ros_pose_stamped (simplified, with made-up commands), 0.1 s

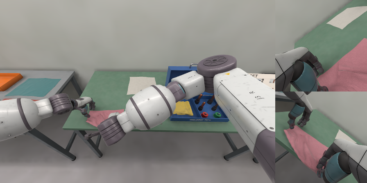R 489 127 54, 0 0 -100, 100 9 0, 0, tips 22 52 151, 30 68 154, 6 65 153. L 627 334 34, 0 0 -100, -99 11 0, 42, tips 21 -27 153, 30 -89 155, 6 -90 154. Base. Head 0 44. Camera 198 0 646, 72 0 -69, 0 -100 0
right_pose: {position: {x: 0.4895, y: 0.1266, z: 0.0544}, orientation: {x: 0.673, y: 0.739, z: -0.002, w: 0.001}}
right_gripper: {position: 0.0000}
right_thumb: {thumb_x: 0.0216, thumb_y: 0.0523, thumb_z: 0.1512}
right_index: {index_x: 0.0299, index_y: 0.0682, index_z: 0.1540}
right_middle: {middle_x: 0.0057, middle_y: 0.0651, middle_z: 0.1529}
left_pose: {position: {x: 0.6272, y: 0.3342, z: 0.0344}, orientation: {x: -0.667, y: 0.745, z: 0.001, w: 0.001}}
left_gripper: {position: 0.0420}
left_thumb: {thumb_x: 0.0212, thumb_y: -0.0268, thumb_z: 0.1530}
left_index: {index_x: 0.0298, index_y: -0.0890, index_z: 0.1549}
left_middle: {middle_x: 0.0058, middle_y: -0.0896, middle_z: 0.1544}
base: {forward: 0.0000, left: 0.0000, turn_left: 0.000}
head: {pan: 0.000, tilt: 0.767}

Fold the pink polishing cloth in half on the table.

right_pose: {position: {x: 0.4895, y: 0.1268, z: 0.0542}, orientation: {x: 0.673, y: 0.739, z: -0.002, w: 0.002}}
right_thumb: {thumb_x: 0.0235, thumb_y: 0.0695, thumb_z: 0.1441}
right_index: {index_x: 0.0292, index_y: 0.0546, index_z: 0.1487}
right_middle: {middle_x: 0.0063, middle_y: 0.0619, middle_z: 0.1515}
left_pose: {position: {x: 0.6225, y: 0.3328, z: 0.0299}, orientation: {x: -0.672, y: 0.740, z: 0.004, w: -0.002}}
left_gripper: {position: 0.0425}
left_thumb: {thumb_x: 0.0208, thumb_y: -0.0267, thumb_z: 0.1534}
left_index: {index_x: 0.0298, index_y: -0.0888, index_z: 0.1546}
left_middle: {middle_x: 0.0058, middle_y: -0.0895, middle_z: 0.1545}
base: {forward: 0.0000, left: 0.0001, turn_left: 0.000}
